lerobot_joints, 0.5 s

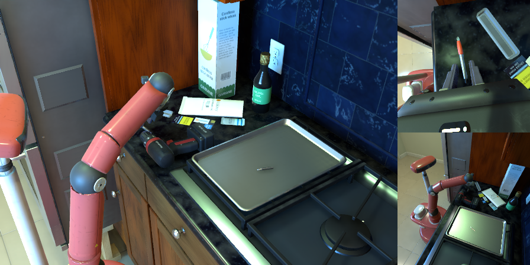R joints 6 5 27 65 28 102 -71, 407 223 948, -7 50 -86, 99 16 0, 26. Torso joints 176. Camera -78 -892 1770, 43 68 -59, 84 -54 -1
{"j1.pos": 6.4, "j2.pos": 4.9, "j3.pos": 26.5, "j4.pos": 65.3, "j5.pos": 28.2, "j6.pos": 102.1, "j7.pos": -71.2, "grip.pos": 24, "t1.pos": 176.4}

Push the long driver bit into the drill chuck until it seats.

{"j1.pos": 6.6, "j2.pos": 3.5, "j3.pos": 26.3, "j4.pos": 70.3, "j5.pos": 28.5, "j6.pos": 99.1, "j7.pos": -72.8, "grip.pos": 24, "t1.pos": 176.4}
